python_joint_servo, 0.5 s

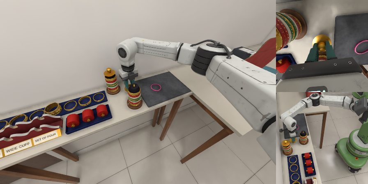R joints 50 82 -90 70 -98 87 31, 893 -116 952, 0 0 -100, -17 -99 0, 27. Torso joints 454. Base. Camera 504 143 1377, 53 -45 -72, -64 -77 0
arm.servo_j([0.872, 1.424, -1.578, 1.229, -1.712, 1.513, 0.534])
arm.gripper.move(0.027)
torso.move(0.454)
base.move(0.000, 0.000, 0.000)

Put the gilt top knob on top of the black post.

arm.servo_j([0.912, 1.572, -1.496, 1.346, -1.594, 1.639, 0.349])
arm.gripper.move(0.021)
